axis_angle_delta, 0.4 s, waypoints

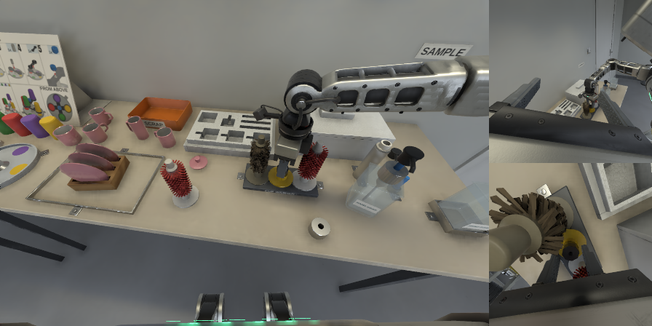R 413 -111 69, 0 0 -100, 92 -38 0, 42. L 299 281 498, 52 -85 -7, -81 -46 -37, 110. Base. Head -1 50. Camera 117 -1 436, 64 -1 -76, -2 -100 0

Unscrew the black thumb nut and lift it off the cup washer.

right position: 0.0 0.0 0.1; rotation: 0.00 0.00 -1.00 36.3; gripper: 2.3
left position: 0.0 0.0 0.0
base: 0.0 0.0 0.0
